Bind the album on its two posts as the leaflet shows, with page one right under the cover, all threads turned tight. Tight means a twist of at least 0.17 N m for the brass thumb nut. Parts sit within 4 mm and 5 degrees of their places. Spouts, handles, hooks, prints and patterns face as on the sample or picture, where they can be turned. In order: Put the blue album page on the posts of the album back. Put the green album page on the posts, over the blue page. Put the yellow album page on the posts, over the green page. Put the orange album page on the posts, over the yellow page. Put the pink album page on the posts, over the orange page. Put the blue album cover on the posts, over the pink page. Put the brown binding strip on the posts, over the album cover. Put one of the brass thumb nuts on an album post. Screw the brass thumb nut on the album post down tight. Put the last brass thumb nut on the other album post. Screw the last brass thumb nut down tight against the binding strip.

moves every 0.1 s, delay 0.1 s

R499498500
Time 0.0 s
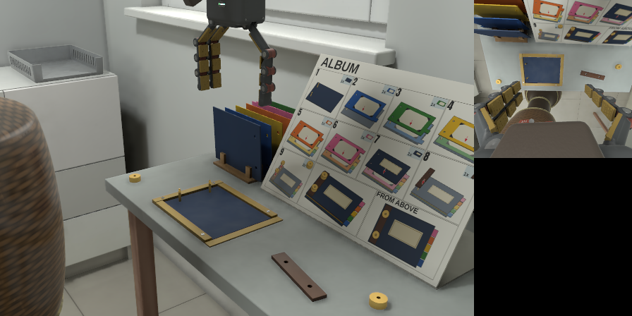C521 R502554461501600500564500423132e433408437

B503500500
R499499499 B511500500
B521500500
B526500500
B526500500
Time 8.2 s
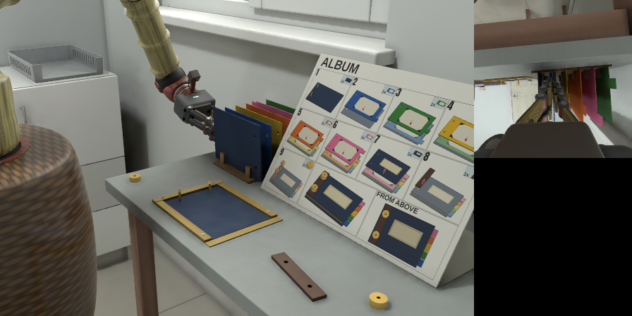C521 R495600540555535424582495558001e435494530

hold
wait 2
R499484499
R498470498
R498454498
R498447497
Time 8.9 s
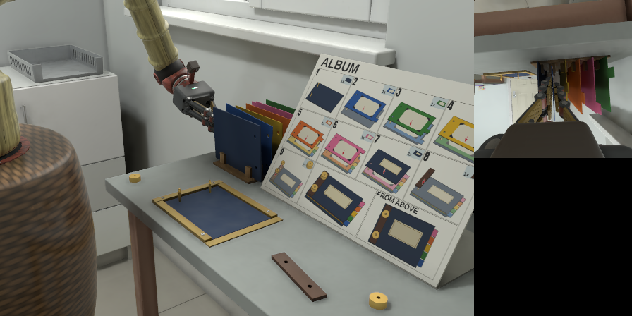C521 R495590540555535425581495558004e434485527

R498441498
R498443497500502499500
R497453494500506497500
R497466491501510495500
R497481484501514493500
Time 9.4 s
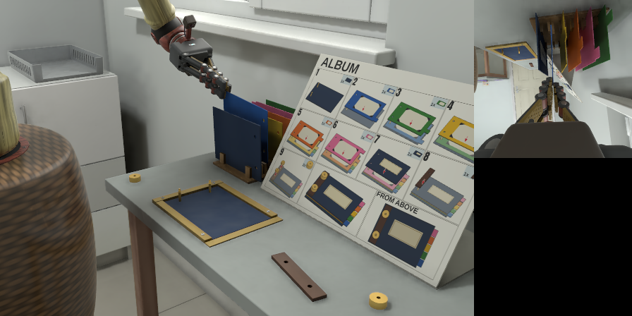C521 R493565538551534421585492552001e432468521

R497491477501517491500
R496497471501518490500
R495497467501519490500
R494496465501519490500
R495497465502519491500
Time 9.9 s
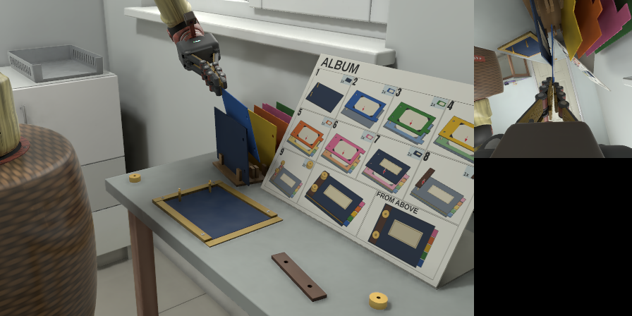C521 R492563524531530410594475524001e439468517

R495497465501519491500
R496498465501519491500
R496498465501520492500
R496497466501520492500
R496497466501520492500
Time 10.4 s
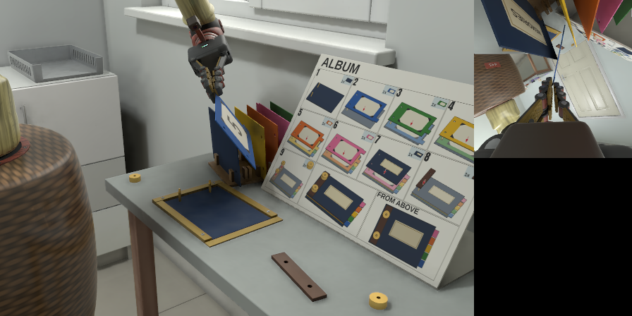C521 R490562506505529404591458492002e449466510

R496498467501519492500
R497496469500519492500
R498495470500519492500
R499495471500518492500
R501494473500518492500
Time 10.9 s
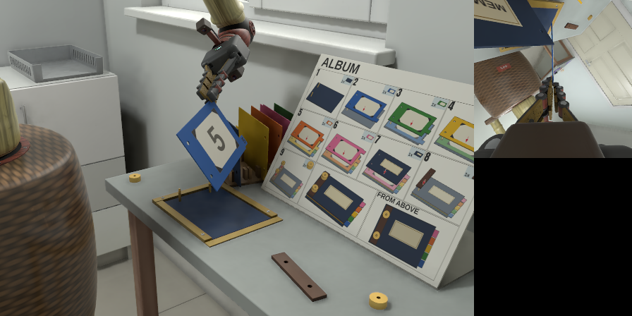C521 R489561490477531408575446463001e459462500

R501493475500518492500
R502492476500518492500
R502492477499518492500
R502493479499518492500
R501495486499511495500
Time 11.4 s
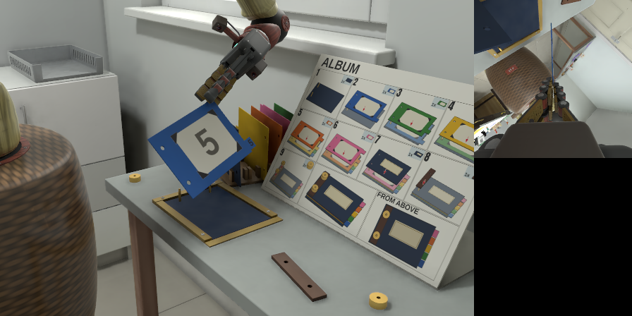C521 R490558478453535419551436442001e467458487

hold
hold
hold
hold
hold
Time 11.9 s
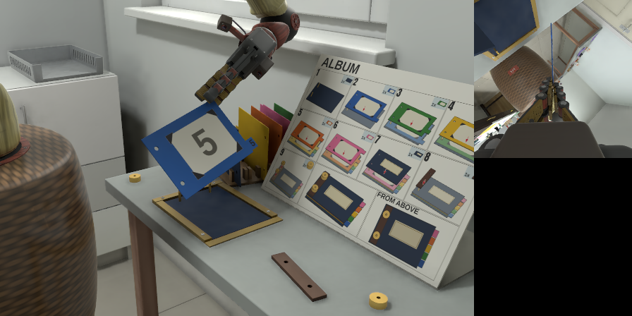C521 R490558478451536421548435441001e468457486

R502497491499508497500
R503495483498515494500
R504494479498519493500
R503495480498519493500
R502497483497519494500
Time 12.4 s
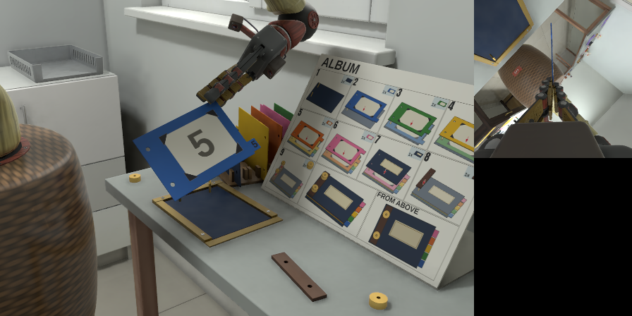C521 R492556470436539434526430434001e472455476

R502499484496519494500
R502501485495519495500
R501502485495519496500
R501503486494519497500
R501504487494519497500
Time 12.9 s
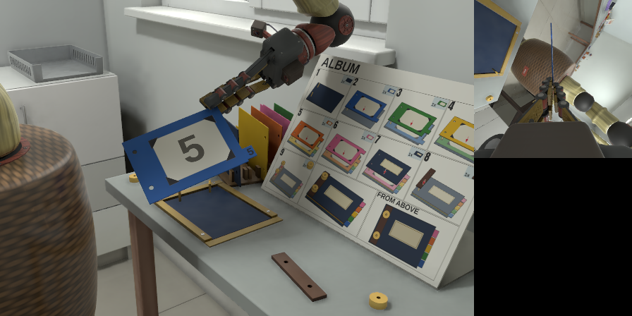C521 R493557463420540455497423436001e479456464

R500506488493519498500
R499508488493519499500
R499510488493518500500
R499512489492518501500
R498513490492518502500
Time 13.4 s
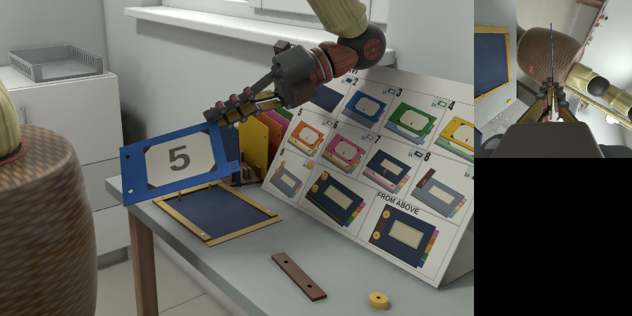C521 R493563457409537480477416451001e487460452

R498514491492518503500
R499513492492518503500
R499514493491518504500
R499514494491518504500
R500515494492518505500
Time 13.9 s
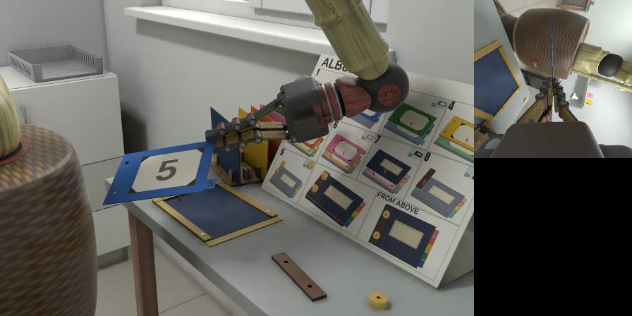C521 R494571453405529506470408474001e494469441

R503513494492518505500
R504513495492518505500
R506512496492517505500
R507512496492517506500
R509511496492517506500
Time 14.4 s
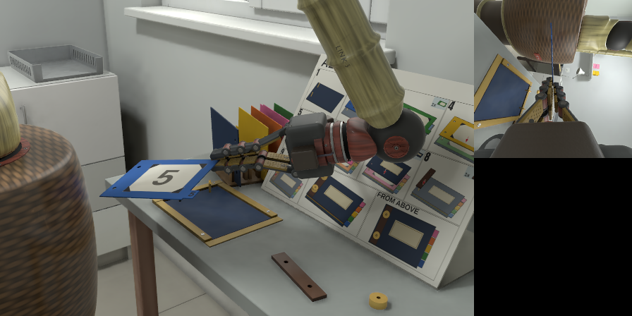C521 R497578450408523532475403497001e498478428

R509510496492517506500
R508509497493515506500
R506508497495513506500
R504506499496510505500
R502503500497507504500
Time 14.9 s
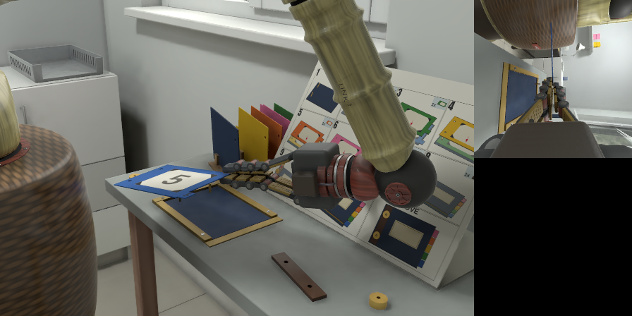C521 R501584448417517552487402512001e500485418

R500501500
hold
hold
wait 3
R498498501
R497499502
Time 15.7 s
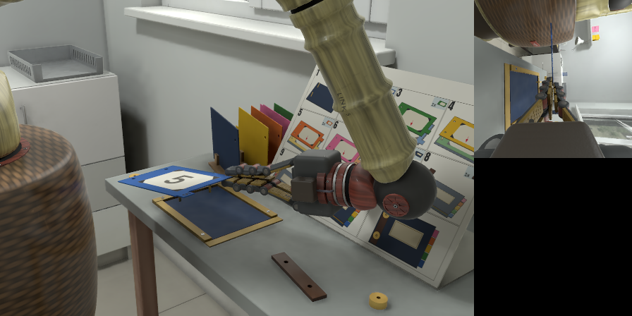C521 R502584448418517554489402514001e500485418

hold
hold
R499498500500501500500
R500497501
R506495507498502497500
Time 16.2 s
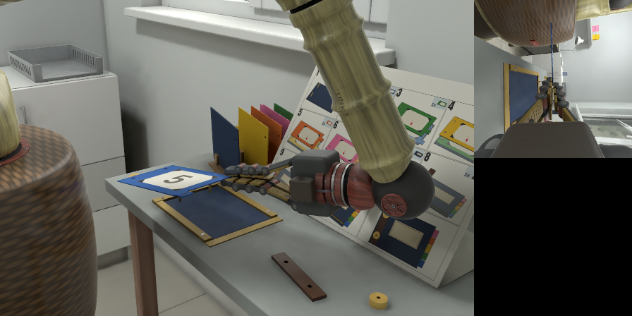C521 R502584449418517555489402514001e500485418

R512493515496503494500
R517493521494504493500
R518495523494505493500
R518499522495505492500
R518502521495505492500
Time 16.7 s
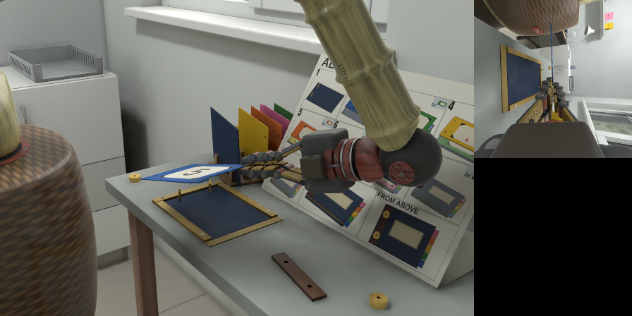C521 R510583459425531558479405524001e498478423

R515505518495505494500
R511505513496504495500
R506502507
hold
hold
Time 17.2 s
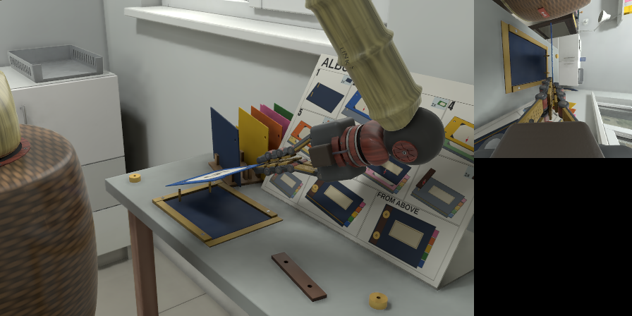C521 R516585465430539560474408530001e498476426

hold
R497502501
R496506502499499500500
R496506502
R497504501499500500500
R498502500
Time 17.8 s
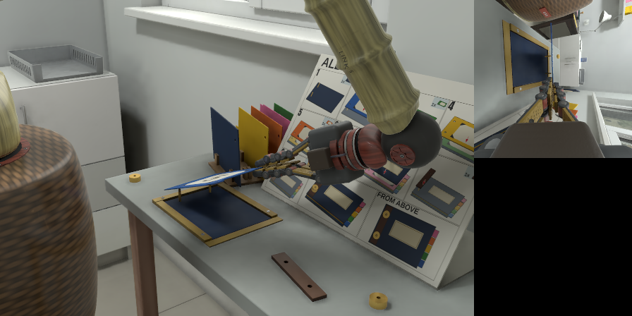C521 R515587465430540559474408530001e498477426

R499501499
R500500499
R500500499
R499501500
R499501500
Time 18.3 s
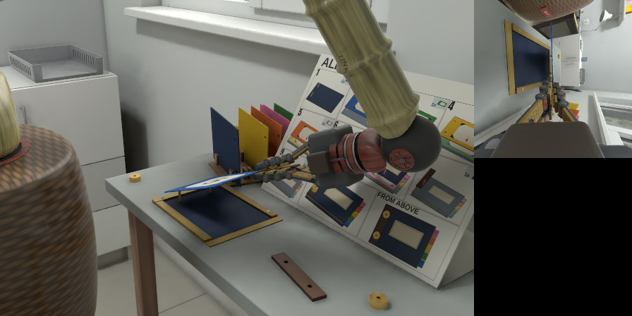C521 R515589465430540559474408531001e499478426

hold
R499499500
hold
hold
R499500499501502499500
R499501499502505499500
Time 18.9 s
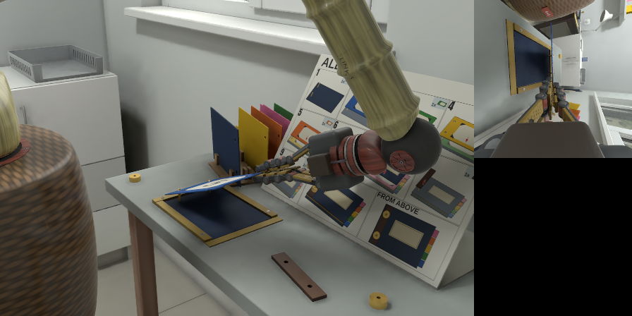C521 R515590465431540560474409531001e499479426

R499503497505508500500
R500506497507510501500
R500508496508512502500
R500509496508513502500
R500509497509512502500
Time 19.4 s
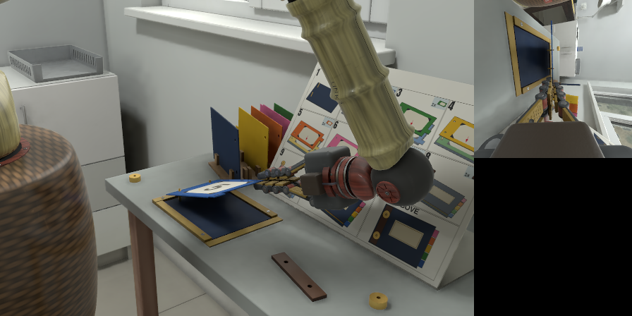C521 R516594463441531575480405524001e500484418

R500510497509512503500
R500509498507510503500
R499507498506509502500
R499505499504506501500
R499504500503503501500
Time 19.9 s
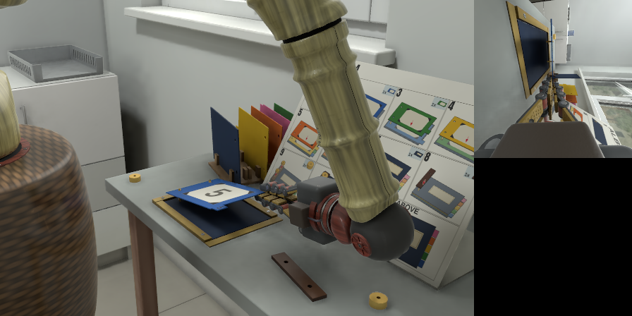C521 R516599461453519586488402515001e501493411

R499503501
R499504501
R499504500
R498504500
R498502500
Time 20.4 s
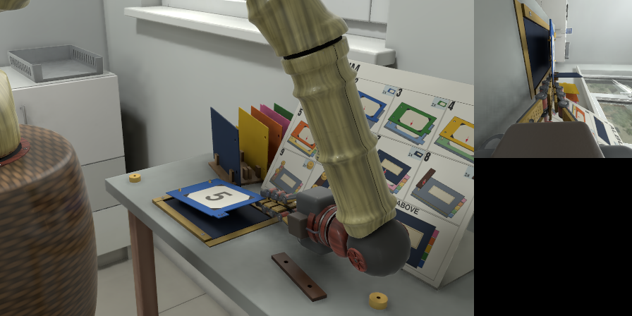C521 R517601461453517587489402513001e501497410

hold
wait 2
R499498500500500500510
R499498500500500500507
hold
hold
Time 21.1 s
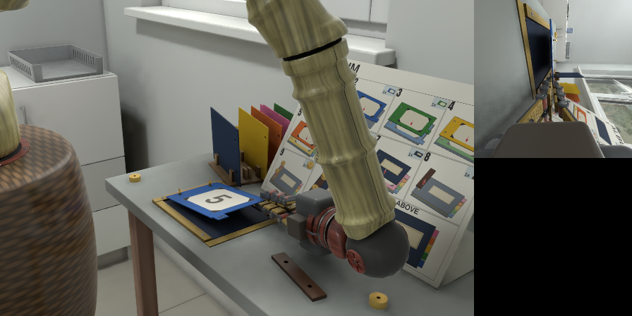C521 R517602461453518587488402514001e501496410

hold
hold
hold
hold
R502498496
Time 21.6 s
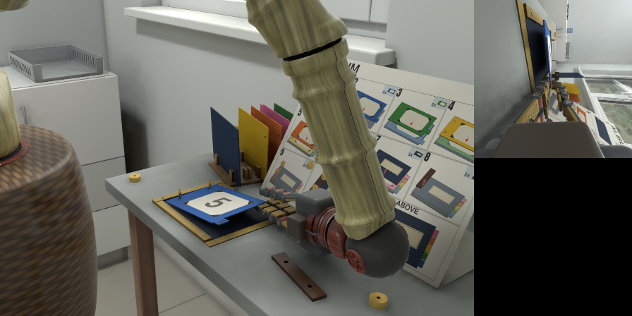C521 R517602461453518587488402514013e501496410

R507496487
R510491482
R508483484
R504477491500499499500
R500475499499496496500
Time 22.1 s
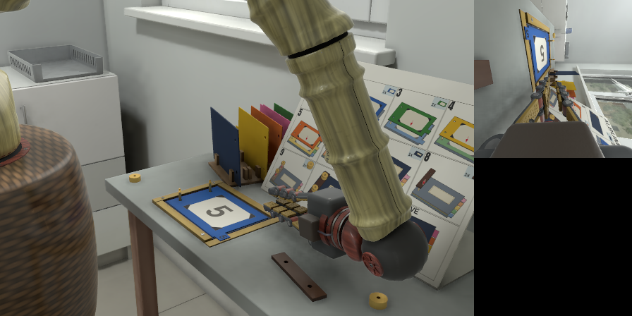C521 R521596455453518587488402514013e500494407

R498477506498493492500
R496478511497491488500
R495480514497489486500
R495480517496488486500
R494481519496487486500
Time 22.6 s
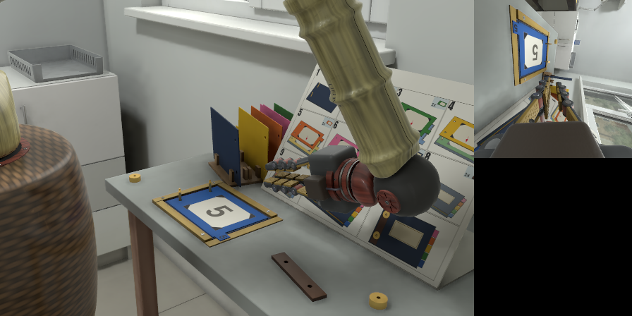C521 R519586460445532577466407515013e497478416

R494481521496487485500
R493482522496488485500
R493482522496488486500
R493482523497488486500
R493482523496487486500
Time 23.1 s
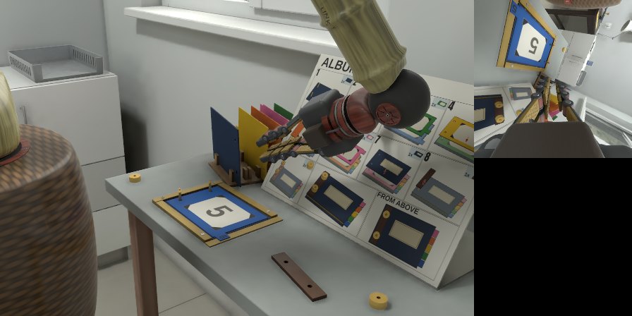C521 R516577472440552561440420510013e489461430

R493482524496488486500
R493482524496488485500
R492483524496488485500
R493484524496487486500
R494486524496487486500
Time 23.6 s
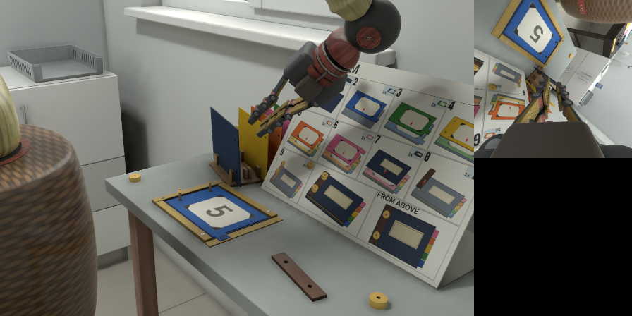C521 R513569484445572543421439499013e477446442

R495487525496488486500
R495488525496488486500
R496489525496487486500
R497492520497490489500
R498496510
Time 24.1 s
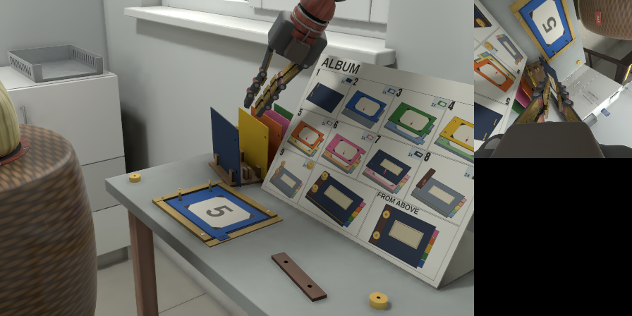C521 R511564497456586526410459484013e465438452

R499498502500499498500
hold
hold
R498497510498495495500
R497496521496490489500
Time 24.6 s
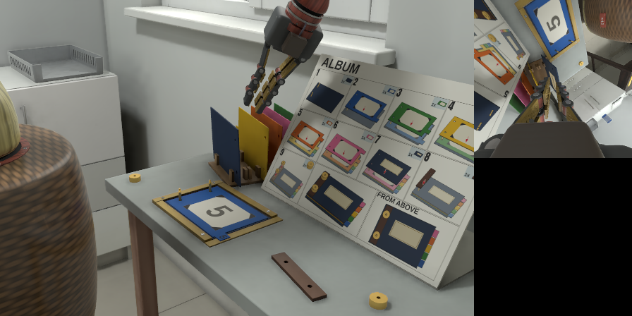C521 R511564499459588524409463482013e463437454

R497496528496488486500
R497497527496488485500
R498499524496487485500
R498501523495487486500
R498503521495488486500
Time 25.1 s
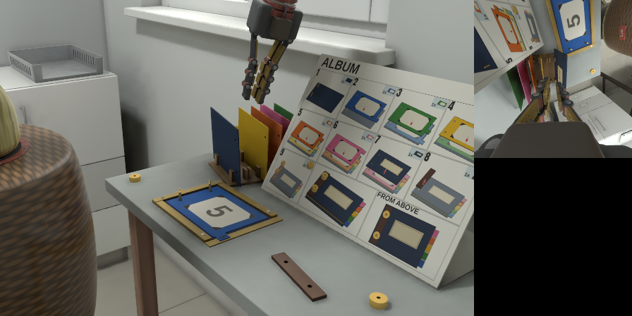C521 R510564513479597509409484463013e453433462

R499504519496489486500
R499504515497489488500
R499505511497491490500
R500506506498493492500
R500505503499492495500
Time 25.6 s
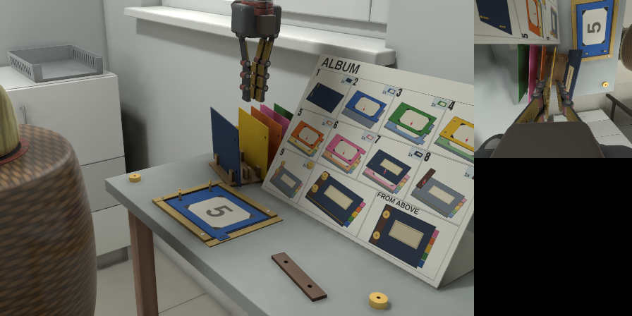C521 R510567521498600501415499448013e447432468

R500502500500475497500
R500500498500455499500
R499499498500444500500
R499499499500442500500
R499499499500442500500
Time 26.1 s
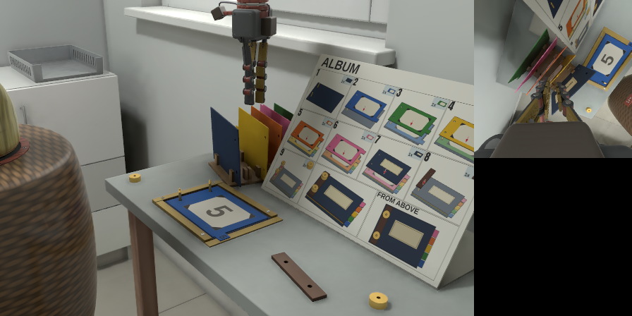C521 R510568521501600500474501403013e447432469

R500498498500442500500
R500498498500442500500
R500498499500442500500
R500499499500442500500
R500498499500442500500
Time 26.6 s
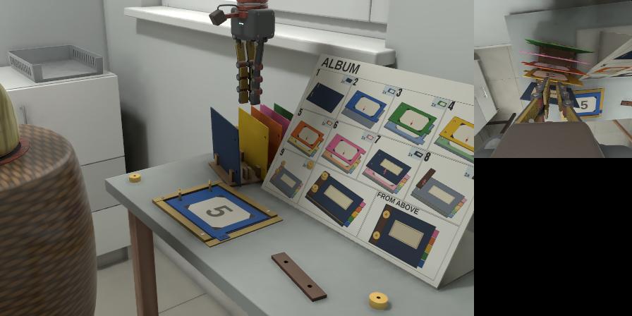C521 R510568521501600500570500429013e447432469

R500498498500443501500
R499498499500443500500
R499499499500442500500
R499499499500445500500
R500498498500465500500
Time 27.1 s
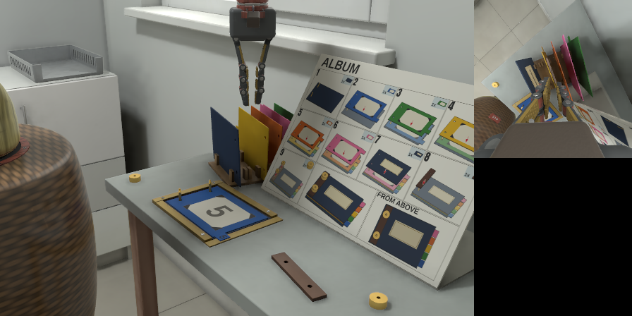C521 R510568521500600500597500523013e447433469

hold
R500499498500498500500
R500499499
hold
hold
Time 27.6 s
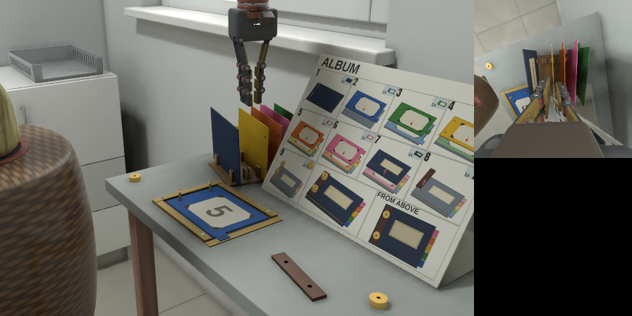C521 R510568521500600500594500534013e447433469

hold
R500498498
R500498497
hold
R500499498
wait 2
R501507498500500501500
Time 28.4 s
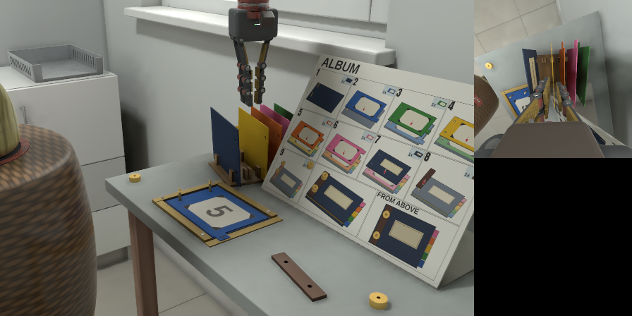C521 R510568520500600500594500534013e447433469

R501516498
R501522498
R501521499500499500487
R500517499
R499512498501500500500
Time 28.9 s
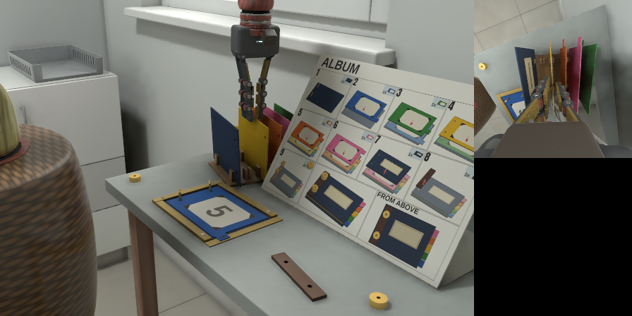C521 R511579520499600499594501535013e452438472

R499505499
R499501498
hold
hold
hold
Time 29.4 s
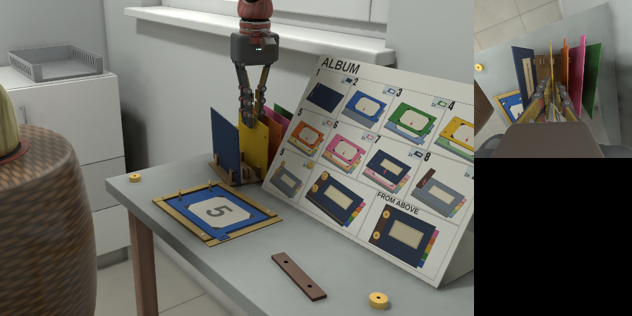C521 R510580520499600500594501535004e452438472

hold
hold
R497498498501500497500
R495498498502500495500
R494498502502500494500
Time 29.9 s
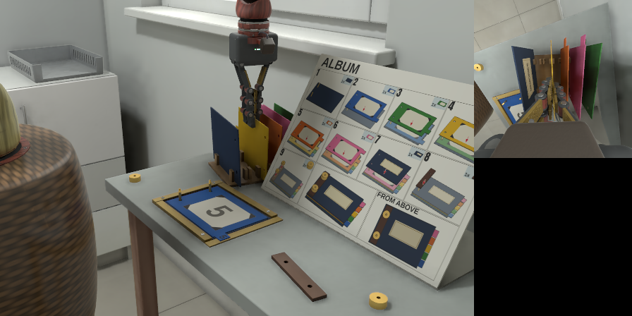C521 R510580520502600501594497535001e450437471

R496498508502501496500
R499499514501503498500
R501499519500505499500
R500499519500506499500
R499499517501507499500
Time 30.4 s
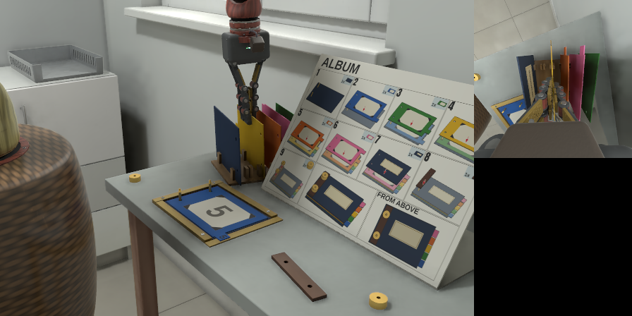C521 R509580528506600501595494529001e449438475

R499499513501508499500
R500499511501508499500
R500499509501509500500
R500499508501511500500
R500499507501514499500
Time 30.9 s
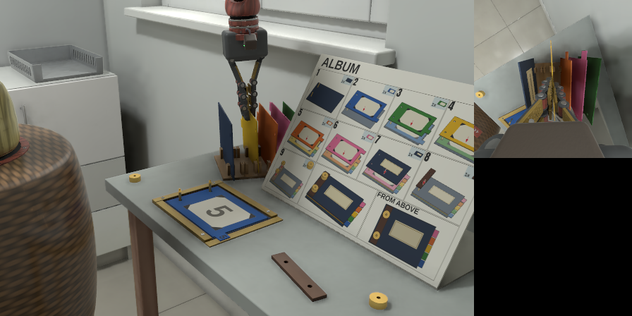C521 R508580534506600501599494514001e449440479

R500499506501516499500
R500498504501517500500
R501498503501518501500
R502498502501518501500
R502498502501518501500
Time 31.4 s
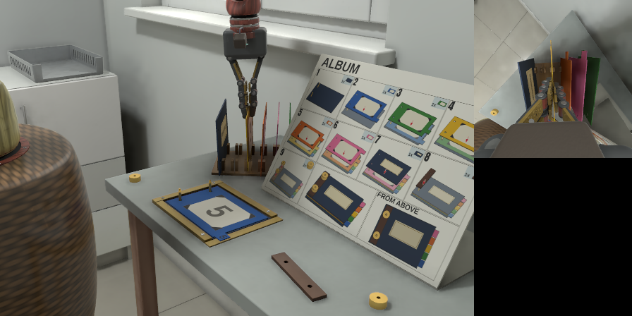C521 R509580537505600499599495484001e450441481

R502498501501518501500
R502498501501518501500
R502498501501518501500
R502498501501518501500
R502498500501518500500
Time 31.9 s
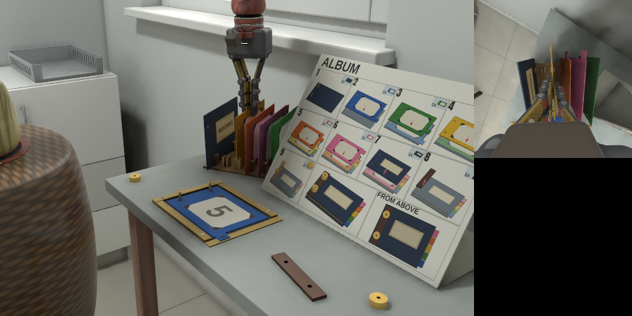C521 R510580538503600499588497453001e451443482

R502498500501518500500
R502498501500518500500
R502498501500518500500
R502499501500517500500
R502499500501517500500
